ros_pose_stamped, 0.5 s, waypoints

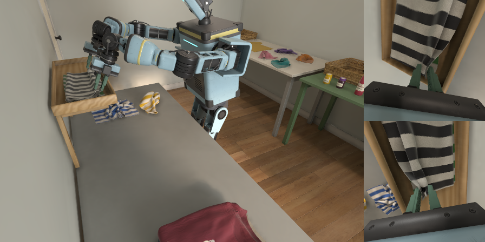R 661 -102 1196, 46 0 -89, 89 1 46, 19. L 659 190 1198, 46 0 -89, -89 0 -46, 16. Base. Camera 715 1145 1611, -36 -75 -56, -90 44 0
right_pose: {position: {x: 0.6606, y: -0.1019, z: 1.1960}, orientation: {x: 0.682, y: 0.691, z: 0.166, w: 0.170}}
right_gripper: {position: 0.0186}
left_pose: {position: {x: 0.6594, y: 0.1905, z: 1.1983}, orientation: {x: -0.686, y: 0.688, z: -0.170, w: 0.167}}
left_gripper: {position: 0.0164}
base: {forward: 0.0000, left: 0.0000, turn_left: 0.000}

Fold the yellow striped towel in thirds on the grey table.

right_pose: {position: {x: 0.6413, y: -0.1029, z: 1.2256}, orientation: {x: 0.689, y: 0.699, z: 0.133, w: 0.138}}
right_gripper: {position: 0.0216}
left_pose: {position: {x: 0.6396, y: 0.1910, z: 1.2288}, orientation: {x: -0.693, y: 0.695, z: -0.136, w: 0.136}}
left_gripper: {position: 0.0224}
base: {forward: 0.0001, left: 0.0000, turn_left: 0.000}
